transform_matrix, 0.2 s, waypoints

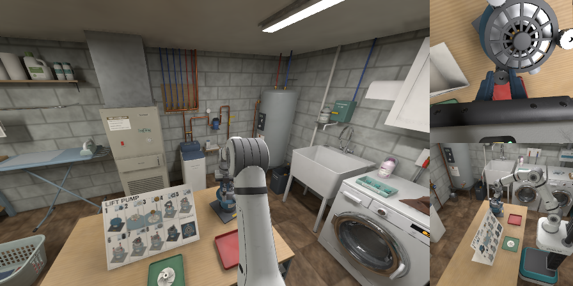R 620 -140 210, 0 0 -100, -24 -97 0, 24. Base. Camera 13 121 780, 87 -29 -39, -32 -95 0
matrix: 0.971 -0.237 -0.001 0.620 -0.237 -0.971 0.004 -0.140 -0.001 -0.003 -1.000 0.210; gripper: 0.024
base: 0.000 0.000 0.000

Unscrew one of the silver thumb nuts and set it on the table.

matrix: 0.965 0.263 0.005 0.620 0.263 -0.965 0.002 -0.140 0.006 0.000 -1.000 0.213; gripper: 0.000
base: 0.000 0.000 -0.001
